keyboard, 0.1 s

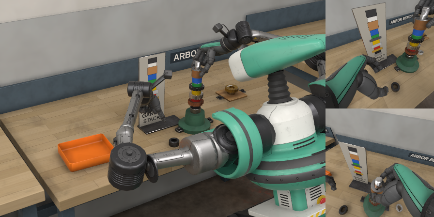R 143 724 1663, -43 87 -24, -50 -1 86, 22, tips 15 20 124, 16 71 125, 6 44 72, -10 40 64, -21 39 57. L 6 823 1511, 46 87 19, 37 1 -93, 51, tips 15 -14 124, 24 -79 125, 6 -79 125, -10 -40 66, -21 -39 59. Base. Camera 957, 1 47 88, 100 -2 0

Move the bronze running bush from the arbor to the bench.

R> r6 x15 ring 0 0 -1 little 0 1 -1 L> x1
